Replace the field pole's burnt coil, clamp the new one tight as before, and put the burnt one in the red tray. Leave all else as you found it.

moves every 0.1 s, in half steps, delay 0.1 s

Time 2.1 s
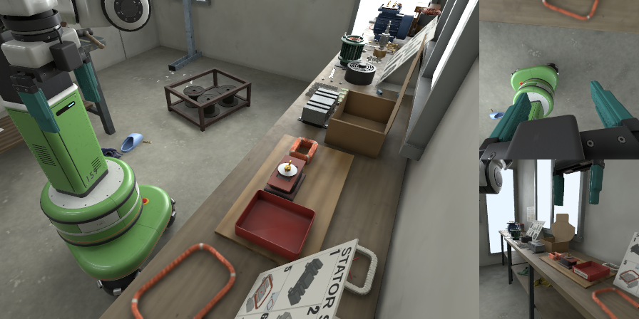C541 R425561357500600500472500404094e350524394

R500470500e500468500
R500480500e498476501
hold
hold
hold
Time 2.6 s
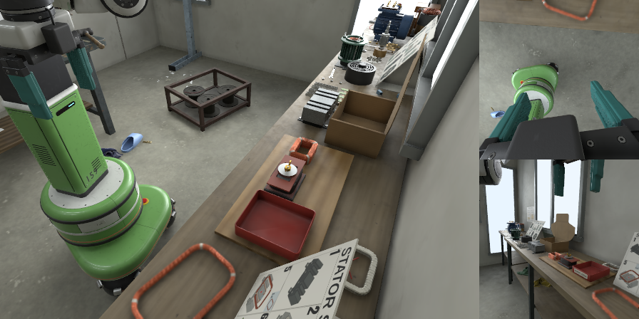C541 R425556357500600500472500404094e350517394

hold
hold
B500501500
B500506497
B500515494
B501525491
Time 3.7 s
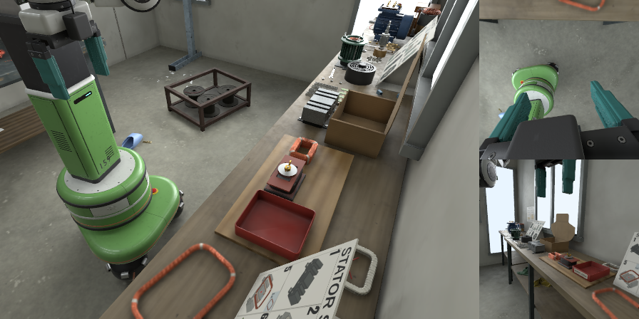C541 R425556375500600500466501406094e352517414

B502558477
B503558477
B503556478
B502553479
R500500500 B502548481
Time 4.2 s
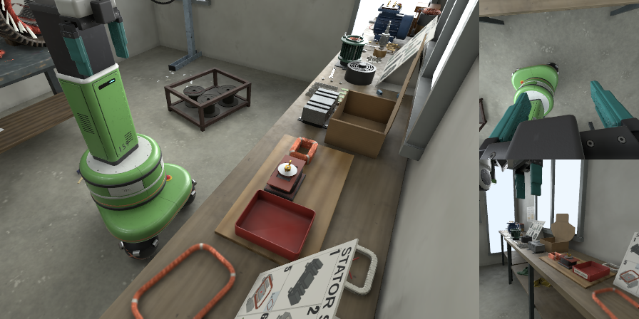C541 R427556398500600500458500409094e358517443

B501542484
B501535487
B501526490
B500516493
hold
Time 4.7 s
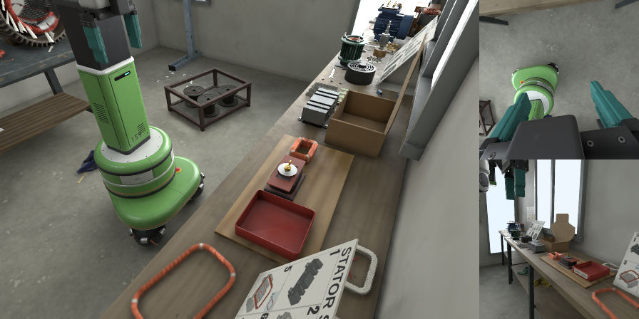C541 R430556413500600500453500412094e363517463

hold
hold
hold
hold
hold
B500500500 E492506
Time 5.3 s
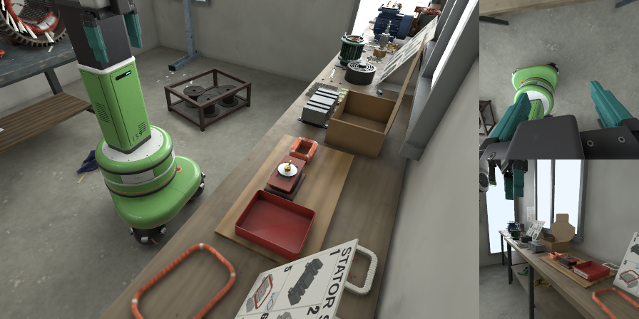C541 R430556413500600500453500412094e364517464

E469520
E440538
E422550
E424549
E448534
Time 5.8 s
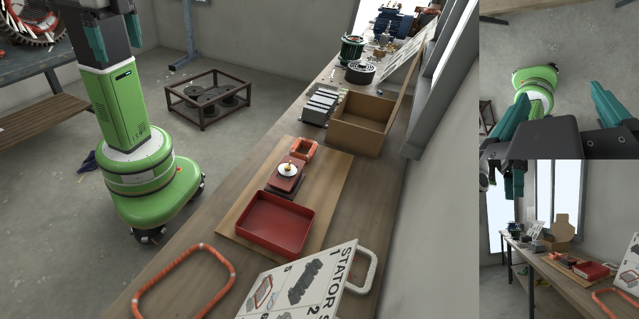C541 R430556413500600500453500412094e364517464

hold
hold
hold
hold
hold
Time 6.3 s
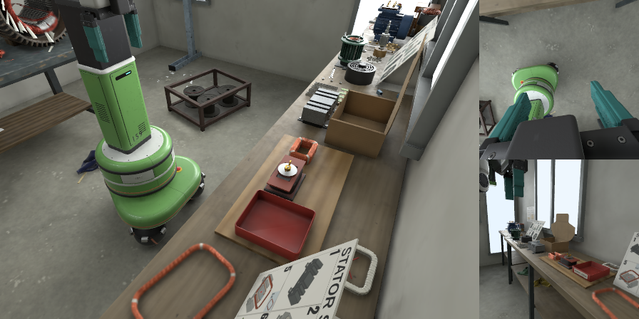C541 R430556413500600500453500412094e364517464

hold
R537522497500516500460e513464483
R573544494500532500460e525460456
R588554493500538500460e536478435
R589554491500538500500e540498425
R589554491498538499462e545506423
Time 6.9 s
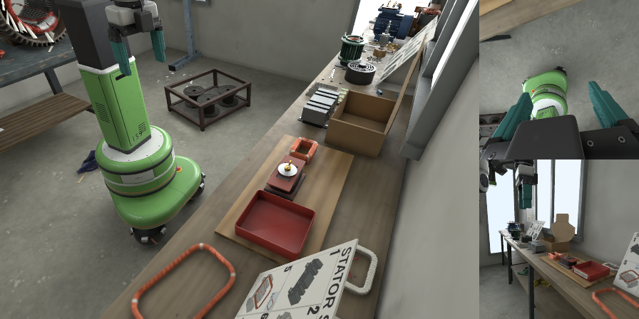C541 R444565412500600501435500424084e369512456

R589554491498538499500
R588554493499538497500
R588554493501538498500e560538422
R588554493500538500500e564546424
R589554491498538499500e570542428
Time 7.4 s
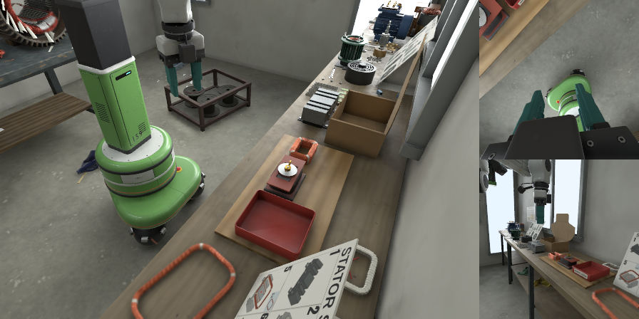C541 R468580410500600501412500452050e383516435

R589554491498538499500e572536436
R588554493500540500500e579532440
R588554493500540500500
R588552493499538497500
R587552491499538497500
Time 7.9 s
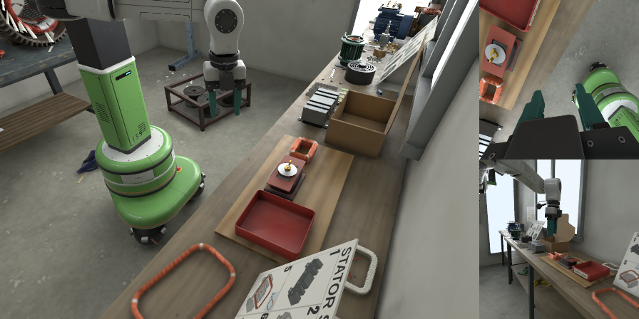C541 R491595408499600501401499486050e404526418

R587554491498538499500
R588554493498538499500e589538470
R588552493498538499500
R587552491500538500500
R587554491501538498500
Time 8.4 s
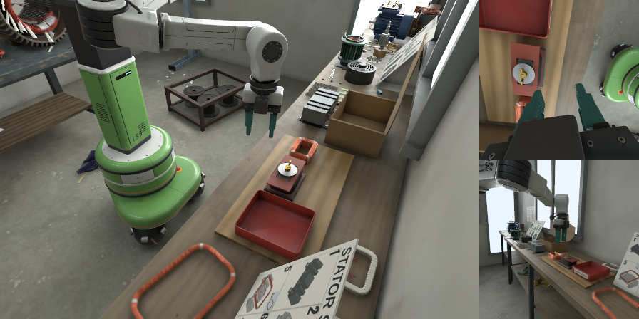C541 R515609407499600500402499521050e428537409

R587554491499538497500
R582550493498536499500e582536499
R551530496498522499500
R518510498
hold
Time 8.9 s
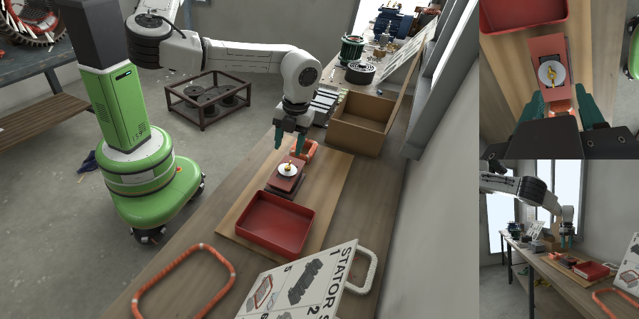C541 R533621405499600500412499547050e449548409

hold
hold
hold
R499496497
hold
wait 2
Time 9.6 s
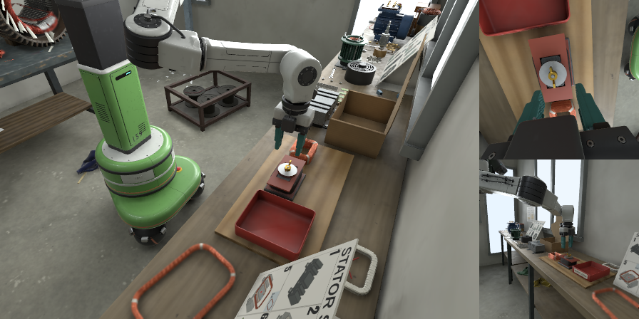C541 R533620405500600500412500547050e449548409

R502518488500502500500
R505538476
R505552481500502500500
R503552493500502500460
R501546498500502500460e509520505
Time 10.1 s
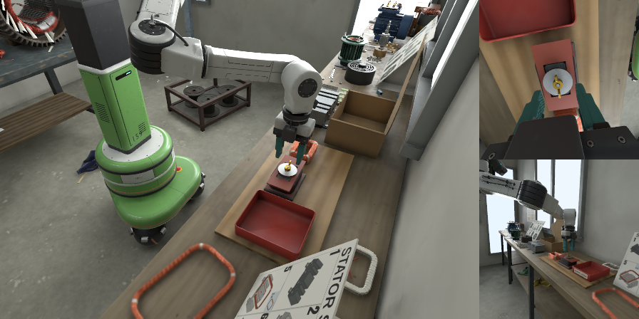C541 R534627402500600500412500548050e450552409

R500536500500500500460
R500518500
R500506500500500500460
R500500500500500500465
hold
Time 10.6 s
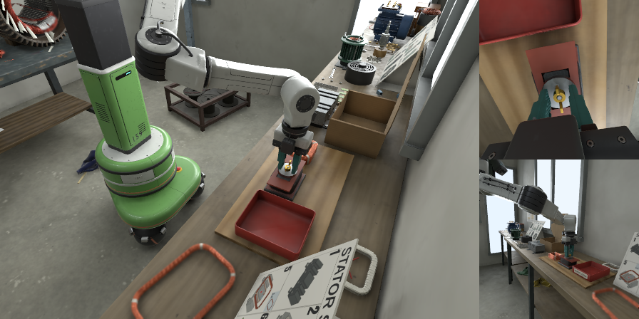C541 R534635401500600500412500548026e452555411

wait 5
R499500502
hold
hold
R499500502500454500500
R499500502500408500500e502478494
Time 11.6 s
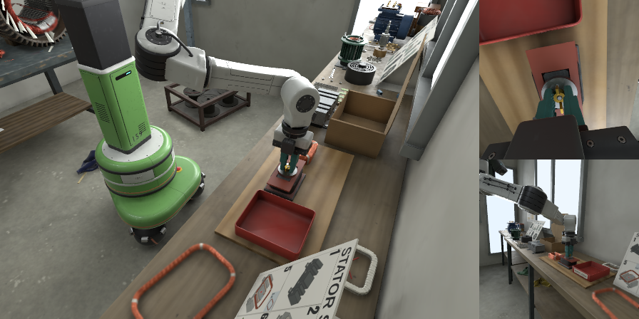C541 R534635401500600500411500545017e452555410

R499500502500388500500
R499500504500386500500e507470492
R499500504500386500500
R499500504500386500500e508474495
R499500504501386503500
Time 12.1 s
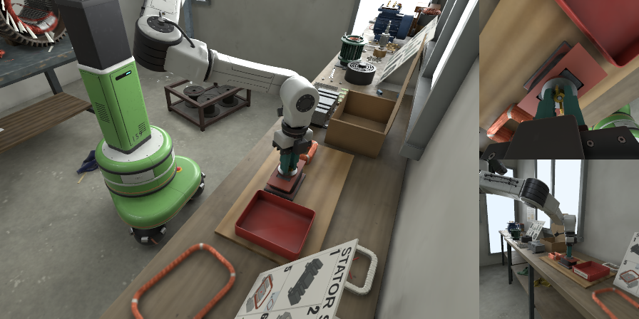C541 R534635401500600500415500448017e453549409

R499500504501386503500e512476496
R497500503499386502500
R497500503500384500500e508478497
R497500501499386502500
R497500501499386502500e510474497
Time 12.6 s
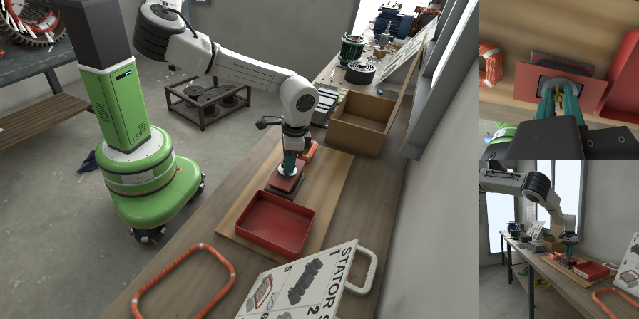C541 R535635401501600500503500400017e455543408

R497500501499386502500
R497500501499390502531
R497500501499410502500
R497500501499434502500e504486500
R497500501499464502500
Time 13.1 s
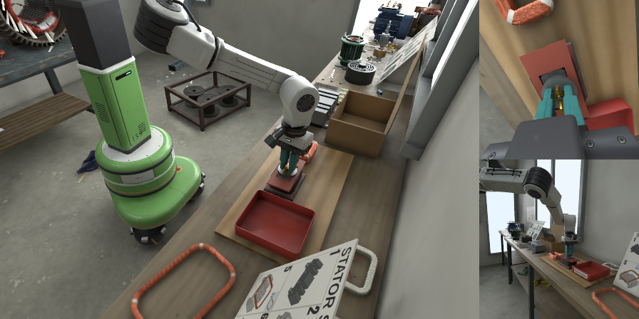C541 R534635401500600500582500442017e457539408

R500498500500486500500
hold
R501498498500504500500
R500500500500524500500
R500500500500548500500
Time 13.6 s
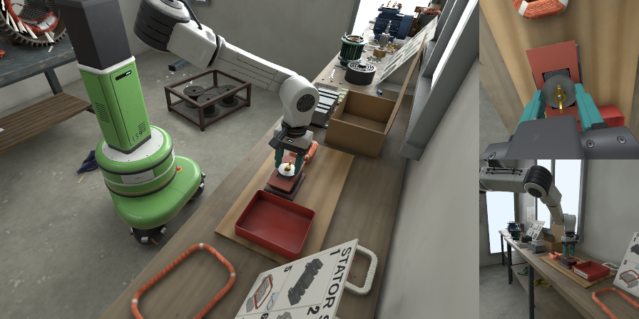C541 R534635402500600500587500451048e458537408

R500498500500578500500e496508500
R498498499500602500500
R498500499500612500500e493516502
R500500500500614500500
R502500501500614500500e495518502
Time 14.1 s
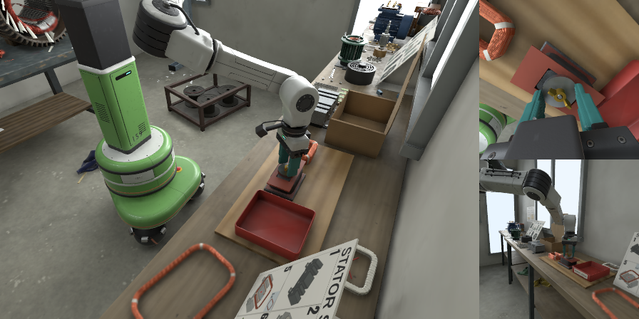C541 R534635401500600500521500402048e456541408

R499500502500612500500
R500498500500612500500e495518502
R500500500500614500500
R500500500500614500500e492520503
R498500499500614500460
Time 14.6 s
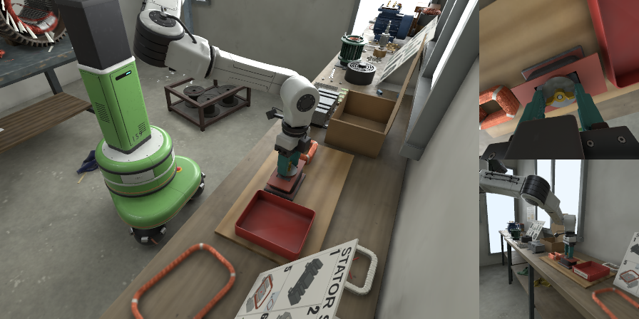C541 R534635402500600500426500433048e454546408

R500500500500614500460
R500500500500614500460e493526506
R500498500500612500460
R500498500500604500463e493522506
R499500502500568500500
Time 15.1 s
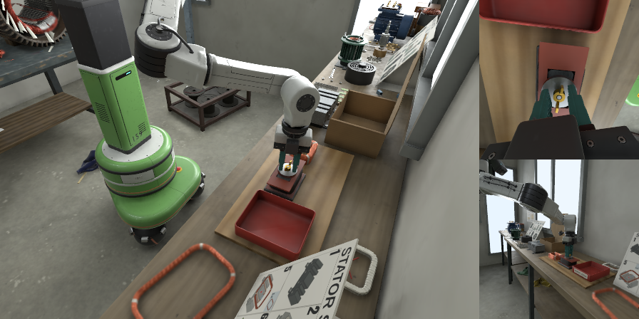C541 R534635402500600500405499530023e452553410

hold
hold
R498500499500496500500
R498500499500476500500
R497500501500450500500
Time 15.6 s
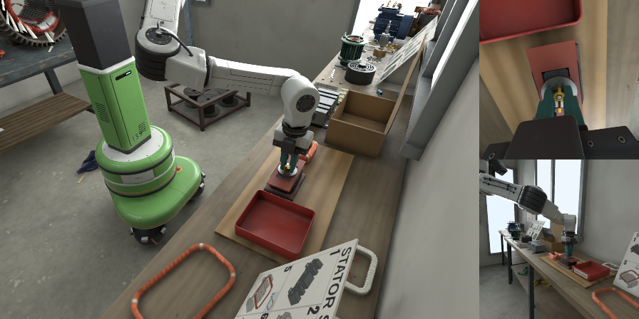C541 R534635402500600500411500546017e452555410

R499500502500422500500e505474493
R499500502500402500500
R499500502500392500500
R499500502499390502500e508474495
R499500502499388502500
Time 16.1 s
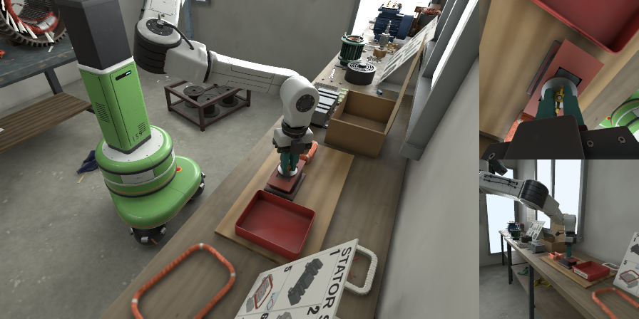C541 R534635401500600500402500478016e453550409

R499500502500388500500e508472495
R499500502500390500500
R499500502499390502500
R499500502499390502500e510478497
R499500502499390502500
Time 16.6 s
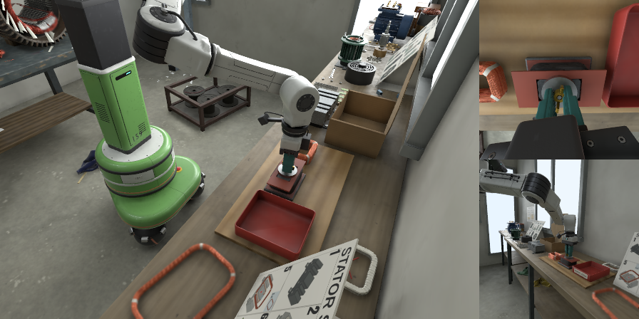C541 R534635401500600500477500403016e455544408

R499500502500390500500e510476497
R499500502500388500500
R499500502499388502500
R499500502499396502532
R499500502500426500500e509486499
